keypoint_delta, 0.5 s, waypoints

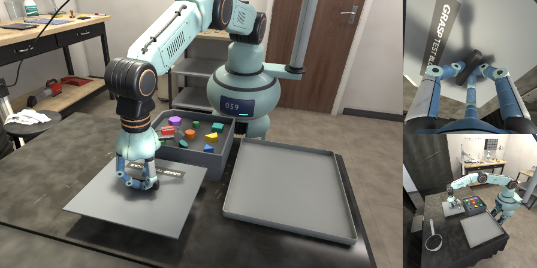R -128 424 487, -1 100 -1, -26 -1 -97, 10, tips 0 -18 146, 6 8 142, -6 8 142. Base. Camera 1280, 1 51 86, 100 -3 0

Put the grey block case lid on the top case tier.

R511439529498500491503500509t500523487i491482490m508483491 B500500500
